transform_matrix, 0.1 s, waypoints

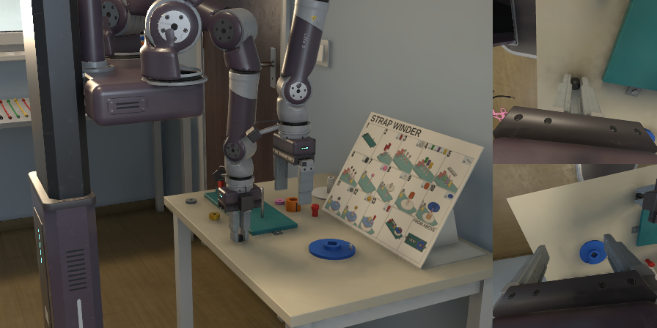R 295 -258 171, 0 0 -100, 0 100 0, 94. L 257 -63 4, -1 1 -100, 100 0 -1, 16. Base. Camera -362 -1446 629, 40 87 -28, 91 -42 0
right matrix: -1.000 0.000 -0.001 0.295 0.000 1.000 0.003 -0.258 0.001 0.003 -1.000 0.171; gripper: 0.094
left matrix: 0.002 1.000 -0.007 0.257 1.000 -0.002 0.010 -0.063 0.010 -0.007 -1.000 0.004; gripper: 0.016
base: 0.000 0.000 0.000

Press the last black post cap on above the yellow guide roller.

right matrix: -1.000 0.000 -0.001 0.295 0.000 1.000 0.000 -0.258 0.001 0.000 -1.000 0.171
left matrix: -0.002 1.000 -0.002 0.257 1.000 0.002 0.010 -0.063 0.010 -0.002 -1.000 0.003; gripper: 0.000
